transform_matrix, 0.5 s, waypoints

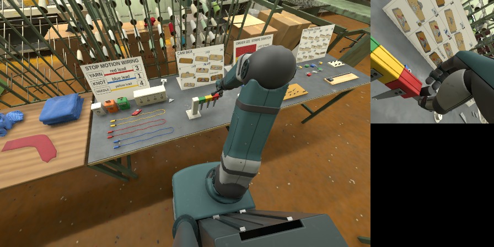R 612 -178 168, 9 -27 -96, 100 0 9, 26, tips 15 26 124, 22 68 125, 4 67 125. Base. Camera 10 162 758, 55 -9 -83, -16 -99 0
matrix: 0.027 0.996 0.091 0.612 0.962 -0.001 -0.272 -0.178 -0.271 0.094 -0.958 0.168; gripper: 0.026; thumb: 0.015 0.026 0.124; index: 0.022 0.068 0.125; middle: 0.004 0.067 0.125
base: 0.000 0.000 0.000

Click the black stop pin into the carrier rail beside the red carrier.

matrix: 0.088 0.980 0.179 0.590 0.950 -0.028 -0.311 -0.188 -0.300 0.197 -0.933 0.226; gripper: 0.054; thumb: 0.015 0.012 0.124; index: 0.022 0.082 0.125; middle: 0.004 0.081 0.125
base: 0.000 0.000 -0.001
